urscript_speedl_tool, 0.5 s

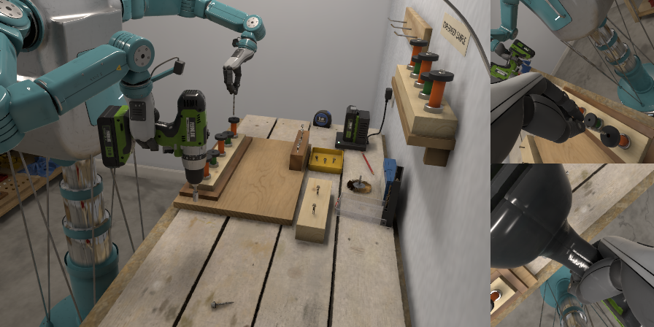R -190 391 922, 9 68 73, -9 74 -67, 0, tips 14 59 109, 21 44 88, 5 37 78. L -24 424 1429, 5 99 -10, 59 5 81, 0, tips 16 -39 124, 21 -52 125, 4 -52 125. Base. Camera 648, 1 44 90, 100 -3 0

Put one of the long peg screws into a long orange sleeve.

speedl(in_tool([0.000, 0.000, 0.000, 0.00, 0.00, 0.00]), a=5) # right
rq_move(255) # right
set_thumb([0.000, 0.000, 0.000]) # right
set_index([0.000, 0.000, 0.000]) # right
set_middle([0.000, 0.000, 0.000]) # right
speedl(in_tool([0.003, 0.002, 0.026, 0.00, 0.00, 0.00]), a=5) # left
rq_move(254) # left
set_thumb([0.000, 0.000, 0.000]) # left
set_index([0.000, 0.000, 0.000]) # left
set_middle([0.000, 0.000, 0.000]) # left
set_base([0.000, 0.000, 0.000])
